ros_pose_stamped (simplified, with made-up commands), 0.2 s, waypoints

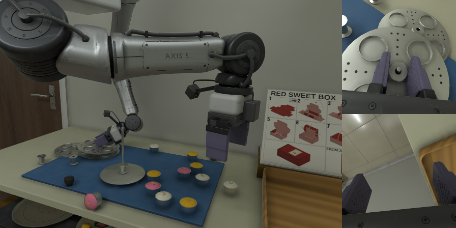R 517 26 266, 0 0 -100, 0 100 0, 94. L -147 223 62, -63 -62 -46, -71 71 1, 27. Base. Camera 676 -398 426, -56 80 -23, 81 58 4
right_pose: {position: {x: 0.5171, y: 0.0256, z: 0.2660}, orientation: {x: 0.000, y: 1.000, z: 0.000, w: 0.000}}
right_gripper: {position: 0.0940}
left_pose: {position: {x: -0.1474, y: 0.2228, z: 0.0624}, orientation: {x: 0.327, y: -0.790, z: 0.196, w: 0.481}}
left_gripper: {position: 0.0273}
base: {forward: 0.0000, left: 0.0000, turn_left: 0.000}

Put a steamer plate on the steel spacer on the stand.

left_pose: {position: {x: -0.1474, y: 0.2228, z: 0.0674}, orientation: {x: 0.327, y: -0.789, z: 0.196, w: 0.481}}
left_gripper: {position: 0.0214}
base: {forward: -0.0001, left: 0.0000, turn_left: 0.000}
